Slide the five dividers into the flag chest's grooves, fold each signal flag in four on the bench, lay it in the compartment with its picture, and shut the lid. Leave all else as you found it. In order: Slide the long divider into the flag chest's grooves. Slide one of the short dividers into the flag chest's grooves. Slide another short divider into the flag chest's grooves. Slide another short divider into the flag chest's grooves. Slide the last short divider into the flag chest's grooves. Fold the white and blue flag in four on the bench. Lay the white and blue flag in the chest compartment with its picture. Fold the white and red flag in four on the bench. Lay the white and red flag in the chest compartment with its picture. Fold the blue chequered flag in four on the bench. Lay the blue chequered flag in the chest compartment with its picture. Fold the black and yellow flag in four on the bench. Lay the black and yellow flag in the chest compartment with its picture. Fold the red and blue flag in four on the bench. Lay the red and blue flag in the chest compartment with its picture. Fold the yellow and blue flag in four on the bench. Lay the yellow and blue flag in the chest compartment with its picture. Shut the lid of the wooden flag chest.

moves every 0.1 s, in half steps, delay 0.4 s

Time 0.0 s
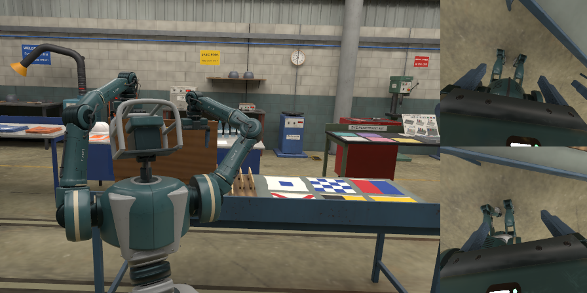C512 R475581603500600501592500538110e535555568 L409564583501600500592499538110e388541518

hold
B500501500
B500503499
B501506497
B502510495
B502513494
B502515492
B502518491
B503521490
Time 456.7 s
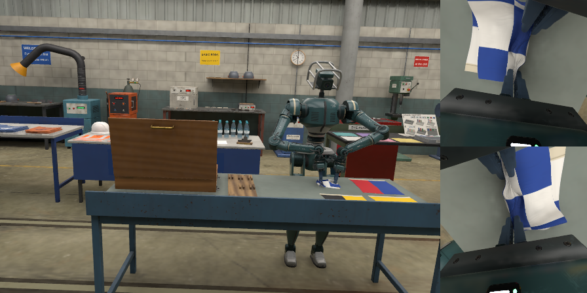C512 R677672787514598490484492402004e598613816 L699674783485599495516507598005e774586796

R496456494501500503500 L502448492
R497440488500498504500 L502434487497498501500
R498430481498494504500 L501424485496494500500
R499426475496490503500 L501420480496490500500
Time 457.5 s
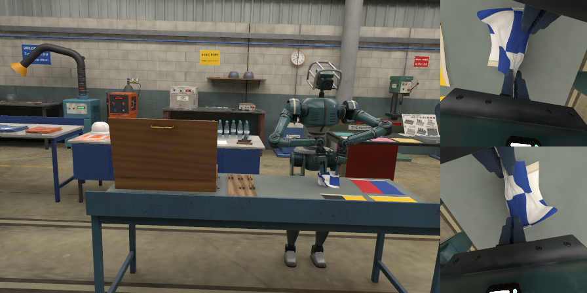C512 R677656783512599489487491401004e598609812 L699656780485599492513510599005e777578795

R498422504486496502500 L502420510487496500500
R499432511488498503500 L502430514488498501500
R500444513490500502500 L501444512490500502500
R500458509493500501500e501476485 L500458509491500500500
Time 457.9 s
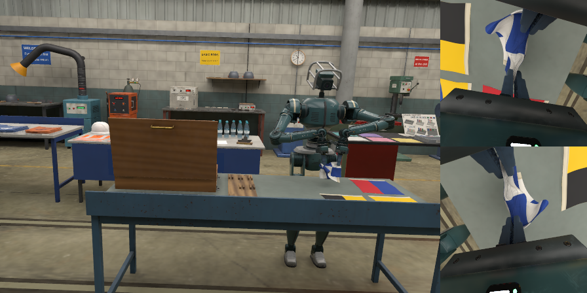C512 R676637778513598484494484401004e598600805 L699637777485598484506517598005e780566794

R499472506495500502500e498474486 L501470507
R498486504e500484491 L500484504
Re499494497
L501500498498500499500
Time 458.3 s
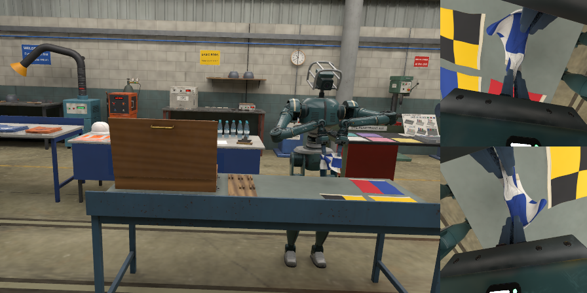C512 R677625780512596476495477403004e599597802 L699625779485596477505524597005e781561795

hold
R498502499
hold
hold
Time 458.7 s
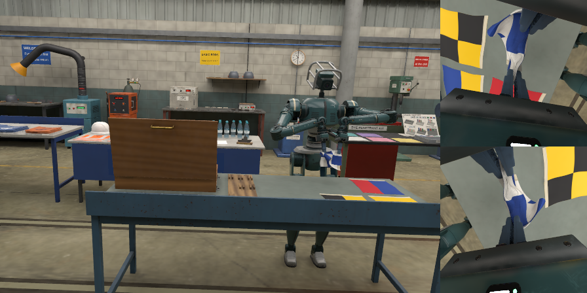C512 R677622781512596475496475403004e599593800 L699622780485596476505525597005e781559795

hold
hold
hold
hold
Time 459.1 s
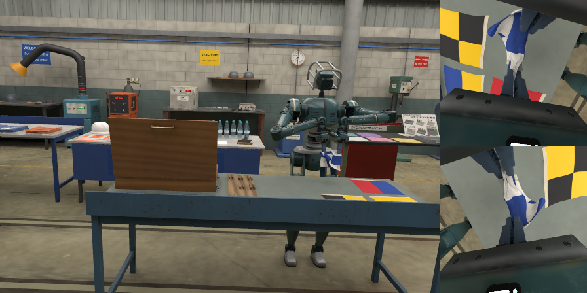C512 R676622781512596475496475403004e599593800 L699622780485596475505526597005e781559795

hold
B500498500
B500497500
B500495500
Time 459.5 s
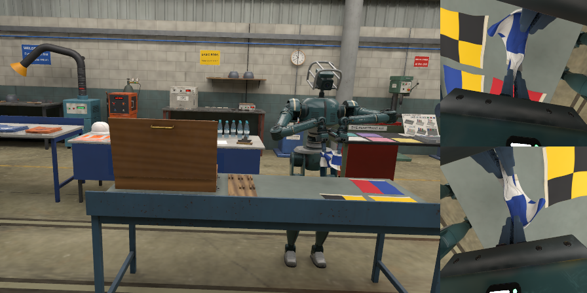C512 R676622781512596475496475403004e599593800 L699622780485596475505526597005e781559795

B500494500
B500493500
B500492500
B500490500
B500489500
